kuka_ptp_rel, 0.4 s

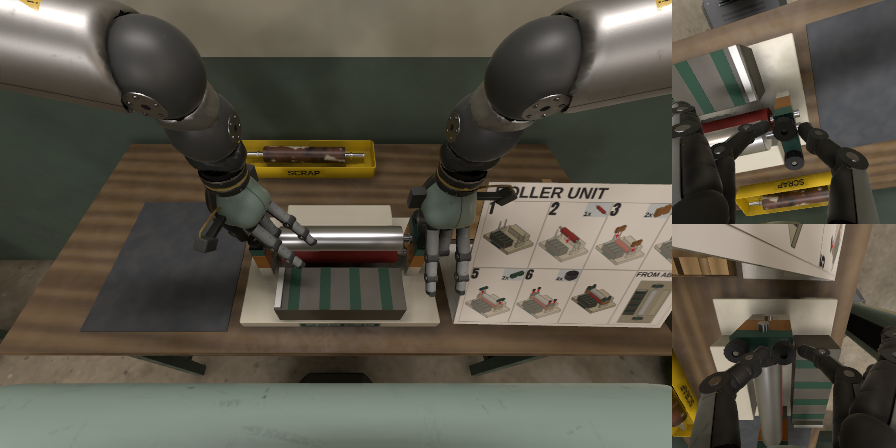R joints 134 36 -122 134 -63 22 -1, 389 -163 136, 0 0 -100, -100 -8 0, 31, tips 0 -26 145, 23 102 129, 0 23 146, -23 100 131. L joints 128 35 -115 133 -68 21 76, 388 147 137, 0 0 -100, 32 95 0, 31, tips 0 25 145, 23 -99 132, 0 -24 147, -23 -102 129. Torso joints 712. Base. Head 0 55. Camera 127 0 558, 57 0 -82, 0 -100 0

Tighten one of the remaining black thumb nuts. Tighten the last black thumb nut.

R: PTP_REL {A1 -0.04, A2 -0.23, A3 0.09, A4 -0.13, A5 -0.17, A6 0.12, A7 -7.40}
R: GRIP(8.4)
R: SET_thumb({thumb_x 0.0, thumb_y 12.1, thumb_z -4.6})
R: SET_index({index_x 0.0, index_y -3.7, index_z 3.3})
R: SET_middle({middle_x 0.0, middle_y -18.1, middle_z -7.0})
R: SET_ring({ring_x 0.0, ring_y -2.7, ring_z 2.0})
L: PTP_REL {A1 -0.51, A2 0.19, A3 0.60, A4 0.06, A5 -0.51, A6 -0.33, A7 7.60}
L: GRIP(8.2)
L: SET_thumb({thumb_x 0.0, thumb_y -9.1, thumb_z -3.0})
L: SET_index({index_x 0.0, index_y 5.0, index_z 5.0})
L: SET_middle({middle_x 0.0, middle_y 13.7, middle_z -5.0})
L: SET_ring({ring_x 0.0, ring_y 4.6, ring_z 4.1})
